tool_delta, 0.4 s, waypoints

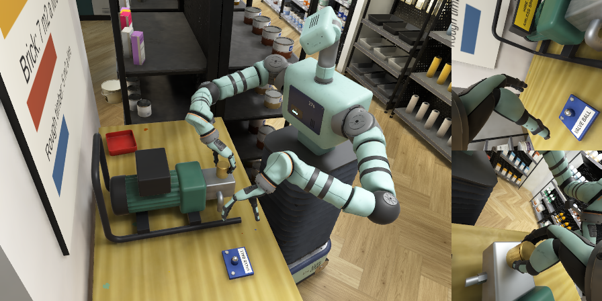R 49 789 871, 0 100 0, 85 0 -52, 35, tips 14 17 104, 21 64 105, 6 66 105. L 104 779 641, -4 92 -38, 99 8 9, 81, tips 13 10 103, 20 -89 104, 6 -90 105. Base. Camera 963, 5 63 77, 100 -7 0

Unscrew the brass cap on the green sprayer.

R496504499500500456487t499504499i499498499m500499499 L499500501500500500500t500500500i500500500m500500500 B500500500
